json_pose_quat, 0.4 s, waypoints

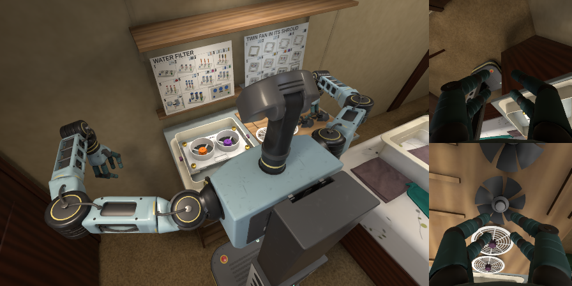R 445 -583 82, -2 11 -99, -99 -15 0, 30, tips 18 -23 131, 19 23 131, -19 24 131, -19 -23 131. L 456 445 179, -8 -15 -99, 86 -50 0, 32, tips 19 24 131, 19 -24 131, -19 -24 131, -19 24 131. Base. Camera -185 251 828, 65 -26 -72, -43 -90 -6
{"right": {"position": [0.445, -0.583, 0.082], "rotation": [0.036, -0.758, 0.650, 0.041], "gripper": 0.030, "thumb": [0.018, -0.023, 0.131], "index": [0.019, 0.023, 0.131], "middle": [-0.019, 0.024, 0.131], "ring": [-0.019, -0.023, 0.131]}, "left": {"position": [0.456, 0.445, 0.179], "rotation": [0.044, 0.864, 0.496, -0.074], "gripper": 0.032, "thumb": [0.019, 0.024, 0.131], "index": [0.019, -0.024, 0.131], "middle": [-0.019, -0.024, 0.131], "ring": [-0.019, 0.024, 0.131]}, "base": [0.000, 0.000, 0.000]}

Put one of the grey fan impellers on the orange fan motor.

{"right": {"position": [0.445, -0.583, 0.041], "gripper": 0.020, "thumb": [0.018, -0.018, 0.131], "index": [0.019, 0.018, 0.131], "middle": [-0.019, 0.020, 0.131], "ring": [-0.019, -0.018, 0.131]}, "left": {"middle": [-0.019, -0.024, 0.130]}}
